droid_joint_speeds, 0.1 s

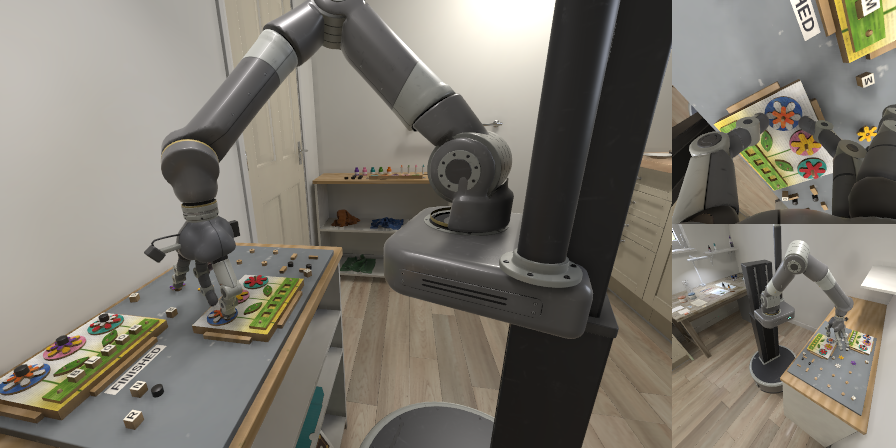R joints 5 38 50 115 -55 54 64, 457 279 70, -1 0 -100, 98 -18 -1, 40, tips 0 -33 176, 30 124 157, 0 31 178, -30 125 157. Torso joints 725. Base. Camera -38 593 401, 52 -79 -32, -84 -54 -5

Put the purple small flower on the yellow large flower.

[0.02, 0.08, -0.12, -0.46, 0.10, 0.31, -0.21, 0.74, 0.000, 0.000, 0.000, 0.000, 0.000, 0.000, 0.000, 0.000, 0.000, 0.000, 0.000, 0.000, -0.001, 0.000, 0.000, 0.00]
